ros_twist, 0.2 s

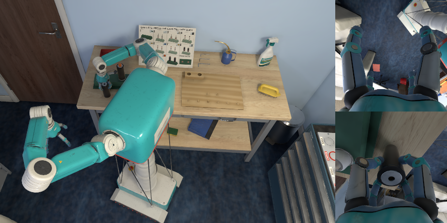R 422 -261 102, 0 1 -100, 0 100 1, 43, tips 0 -28 123, 28 0 123, 0 29 123, -29 0 123. L 291 307 391, 0 1 -100, 1 -100 -1, 126, tips 0 73 123, 73 0 123, 0 -73 123, -73 0 123. Base. Camera -418 675 1552, 21 -53 -83, -91 -40 3

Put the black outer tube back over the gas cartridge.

right_twist: {linear: {x: -0.001, y: 0.001, z: 0.050}, angular: {x: 0.00, y: 0.00, z: 0.00}}
right_gripper: {position: 0.028}
right_thumb: {thumb_x: 0.000, thumb_y: 0.000, thumb_z: 0.000}
right_index: {index_x: 0.000, index_y: 0.000, index_z: 0.000}
right_middle: {middle_x: 0.000, middle_y: 0.000, middle_z: 0.000}
right_ring: {ring_x: 0.000, ring_y: 0.000, ring_z: 0.000}
left_twist: {linear: {x: 0.000, y: 0.000, z: 0.000}, angular: {x: 0.00, y: 0.00, z: 0.00}}
left_gripper: {position: 0.126}
left_thumb: {thumb_x: 0.000, thumb_y: 0.000, thumb_z: 0.000}
left_index: {index_x: 0.000, index_y: 0.000, index_z: 0.000}
left_middle: {middle_x: 0.000, middle_y: 0.000, middle_z: 0.000}
left_ring: {ring_x: 0.000, ring_y: 0.000, ring_z: 0.000}
cmd_vel: {linear: {x: 0.000, y: 0.000}, angular: {z: 0.00}}
